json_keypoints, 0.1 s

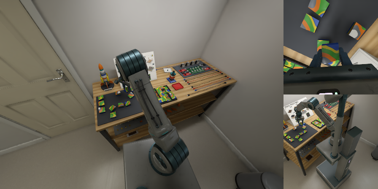R 608 152 106, 0 0 -100, 71 70 0, 44. Base. Camera 0 135 715, 64 -13 -75, -19 -98 0
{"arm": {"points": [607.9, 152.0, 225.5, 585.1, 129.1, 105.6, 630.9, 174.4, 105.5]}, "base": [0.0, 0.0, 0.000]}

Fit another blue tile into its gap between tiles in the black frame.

{"arm": {"points": [595.8, 85.7, 226.2, 574.1, 67.6, 106.4, 617.0, 101.0, 106.0]}}
